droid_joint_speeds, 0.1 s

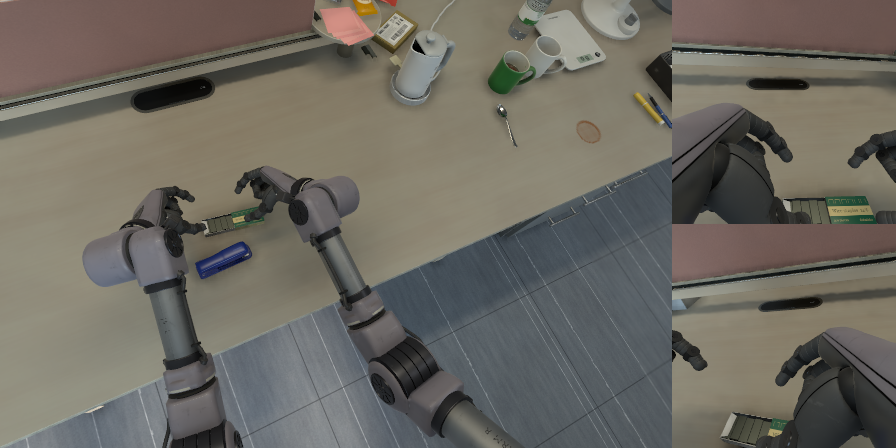R joints 45 -13 58 18 -61 27, 727 -28 93, 1 68 -73, 99 -12 -10, 33, tips 15 13 124, 23 79 126, 5 44 74, -11 40 66, -27 37 59. L joints 46 -9 63 18 -69 27, 728 81 118, 0 -64 -77, -98 -13 12, 33, tips 15 -14 124, 23 -79 126, 5 -44 74, -11 -40 66, -27 -38 59. Torso joints 365. Base. Camera 351 82 929, 29 -29 -91, -40 -90 16

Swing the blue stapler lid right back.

[0.14, -0.02, -0.22, 0.01, 0.11, 0.00, 0.66, 0.000, 0.000, 0.000, 0.000, 0.000, 0.000, 0.000, 0.000, 0.000, 0.000, 0.000, 0.000, 0.000, 0.000, 0.000, 0.12, 0.06, -0.16, 0.07, 0.03, -0.03, 0.66, 0.000, 0.000, 0.000, 0.000, 0.000, 0.000, 0.000, 0.000, 0.000, 0.000, 0.000, 0.000, 0.000, 0.000, 0.000, 0.000, -0.154, -0.160, 0.24]
